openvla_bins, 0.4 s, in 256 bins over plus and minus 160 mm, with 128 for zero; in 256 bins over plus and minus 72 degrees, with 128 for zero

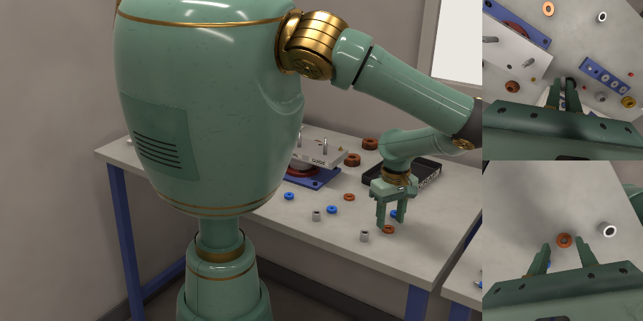R 378 152 1354, 3 89 46, -92 21 -33, 48. L 28 -155 1643, 3 89 46, -95 -12 29, 11. Base. Camera 798, -3 -89 -46

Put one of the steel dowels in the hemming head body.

128 128 128 128 128 128 112 191 114 95 128 140 134 1 128 128 128
